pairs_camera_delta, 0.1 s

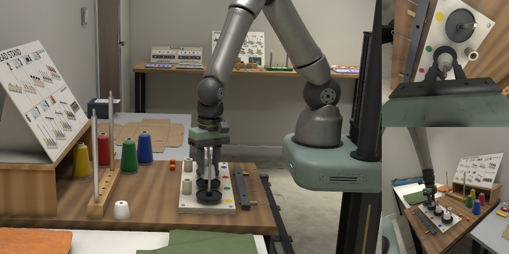R 50 118 1356, -2 96 27, -88 11 -47, 36. Camera 1353, 2 -96 -27

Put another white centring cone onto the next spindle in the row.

position x=+0 y=+4 z=+1 rotation rx=+0.0 ry=+0.0 rz=+0.0 grip=-10
